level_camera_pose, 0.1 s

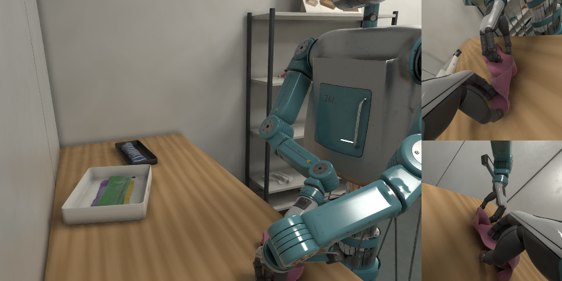R 193 504 707, -25 94 -23, -70 -34 -63, 39, tips 15 20 124, 21 74 125, 4 74 126. L 120 516 585, 0 100 0, 25 0 -97, 32, tips 15 -24 124, 21 -70 125, 4 -70 125. Base. Camera 532, -1 29 96, 100 2 0
R548626427475594477430466437039t500500500i500500500m500500500 L530629396500600500525500403032t500500500i500500500m500500500 B500500500

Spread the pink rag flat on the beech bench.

R548627427475594477430466437039 L530630396500600500525500403032t500499500i500499500
